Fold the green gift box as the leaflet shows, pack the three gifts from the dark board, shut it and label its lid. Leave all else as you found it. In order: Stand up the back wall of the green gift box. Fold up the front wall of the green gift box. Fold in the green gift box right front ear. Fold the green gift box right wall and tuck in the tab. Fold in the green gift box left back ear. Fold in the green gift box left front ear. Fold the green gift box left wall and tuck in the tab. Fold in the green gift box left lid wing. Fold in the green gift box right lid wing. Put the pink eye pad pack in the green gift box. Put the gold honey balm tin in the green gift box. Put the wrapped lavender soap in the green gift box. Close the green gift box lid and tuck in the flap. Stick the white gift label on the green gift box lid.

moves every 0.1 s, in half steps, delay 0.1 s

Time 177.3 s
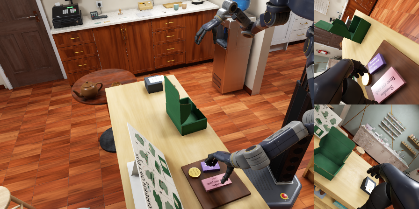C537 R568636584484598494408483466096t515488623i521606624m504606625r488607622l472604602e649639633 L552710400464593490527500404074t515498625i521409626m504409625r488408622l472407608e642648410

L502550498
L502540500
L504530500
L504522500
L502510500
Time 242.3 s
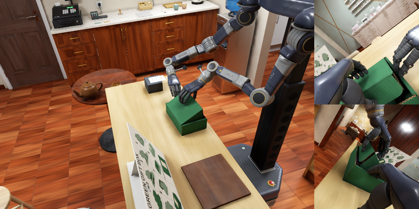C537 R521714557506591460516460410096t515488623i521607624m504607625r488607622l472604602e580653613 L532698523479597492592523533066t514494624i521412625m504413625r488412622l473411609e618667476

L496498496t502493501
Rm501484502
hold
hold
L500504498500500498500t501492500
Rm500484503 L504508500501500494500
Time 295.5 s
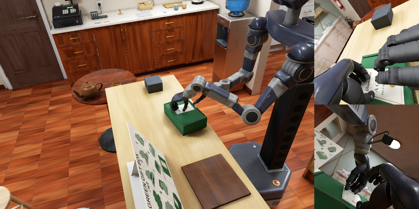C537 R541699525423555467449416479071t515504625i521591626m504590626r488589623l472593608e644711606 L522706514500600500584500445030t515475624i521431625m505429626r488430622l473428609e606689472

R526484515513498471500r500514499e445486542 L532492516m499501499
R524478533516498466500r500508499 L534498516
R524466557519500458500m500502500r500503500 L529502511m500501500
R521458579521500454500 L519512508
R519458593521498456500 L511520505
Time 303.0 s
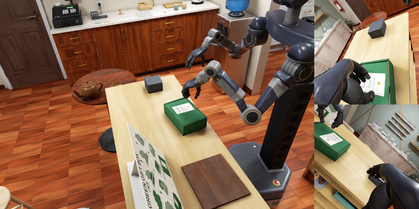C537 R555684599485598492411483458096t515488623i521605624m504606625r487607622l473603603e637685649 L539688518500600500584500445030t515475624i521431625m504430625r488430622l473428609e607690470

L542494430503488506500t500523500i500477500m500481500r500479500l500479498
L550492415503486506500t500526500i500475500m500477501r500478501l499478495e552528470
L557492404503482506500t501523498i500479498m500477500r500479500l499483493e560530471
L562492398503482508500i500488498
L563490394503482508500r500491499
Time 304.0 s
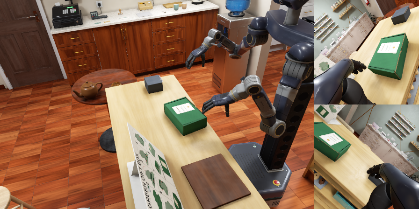C537 R556684599485598492411483458096t515488623i521605624m504606625r487607622l473603603e637685649 L565684472485599504595516471096t516512623i521394624m504394626r487393622l472395602e635704462

L518496470500496502500
hold
hold
L502500500
hold
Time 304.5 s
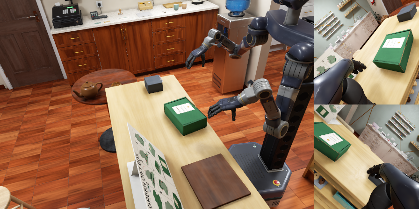C537 R555684599485598492411483458096t515488623i521605624m504606625r487607622l473603603e637685649 L568684465483598505595517475096t516512623i521394624m504394626r487393622l472395602e637704462

hold
hold
hold
hold
hold
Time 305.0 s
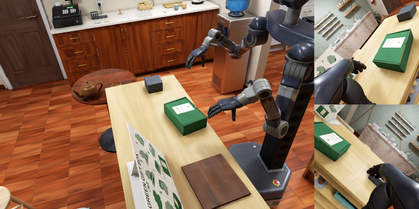C537 R555684599485598492411483458096t515488623i521605624m504606625r487607622l473603603e637685649 L568684465483599504595517475096t516512623i521394624m504394626r487393622l472395602e637704462

hold
hold
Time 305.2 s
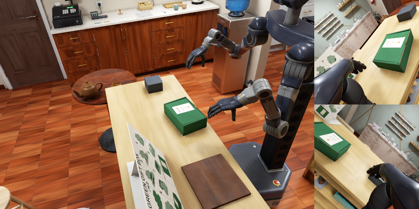C537 R555684599485598492411483458096t515488623i521605624m504606625r487607622l473603603e637685649 L568684465483599504595517475096t516512623i521394624m504394626r487393622l472395602e637704462

hold
hold
hold
hold
hold
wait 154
done
